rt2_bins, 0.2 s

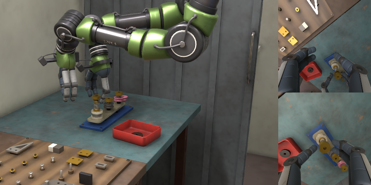R 567 61 112, 16 -9 -98, 85 -49 19, 38, tips 0 -28 145, 12 26 146, -12 27 147. L 600 199 153, 0 0 -100, 73 -68 0, 46, tips 0 32 146, 12 -31 146, -12 -31 147. Base. Camera -99 1277 560, 37 -88 -30, -92 -39 2

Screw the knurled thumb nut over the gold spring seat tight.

0 128 127 128 128 129 218 179 128 128 128 128 128 128 128 128 128 128 128 128 128 128 128 163 128 128 128 128 128 128 128 128 128 128 128 128
